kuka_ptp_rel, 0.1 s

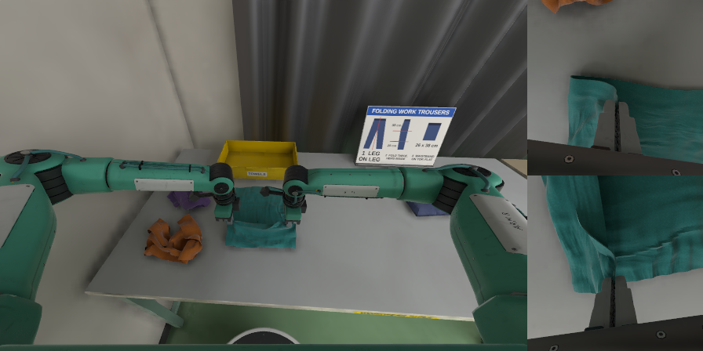R joints 81 33 -97 111 -101 82 -8, 502 -93 71, -1 0 -100, 100 -5 -1, 3. L joints 89 35 -105 112 83 -76 -16, 510 122 74, 0 0 -100, 100 -6 0, 3. Torso joints 633. Base. Head 0 42. Camera 139 0 630, 74 0 -67, 0 -100 0

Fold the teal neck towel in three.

R: PTP_REL {A1 -0.41, A2 -0.32, A3 -0.16, A4 -1.29, A5 -0.28, A6 -0.45, A7 -0.86}
R: GRIP(1.6)
L: PTP_REL {A1 -0.53, A2 -0.44, A3 -0.08, A4 -1.32, A5 -0.21, A6 0.37, A7 -0.77}
L: GRIP(3.1)
